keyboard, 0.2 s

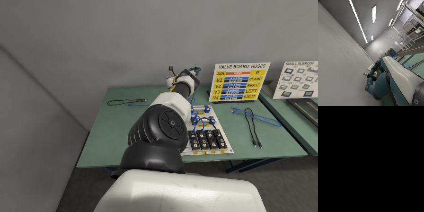R 276 422 732, 65 -6 75, 68 -40 -62, 2, tips 18 33 107, 19 56 109, 7 45 62, -10 43 56, -22 42 51. Base. Head -85 49. Camera 680, 0 76 65, 100 0 0

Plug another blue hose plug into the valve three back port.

> x2
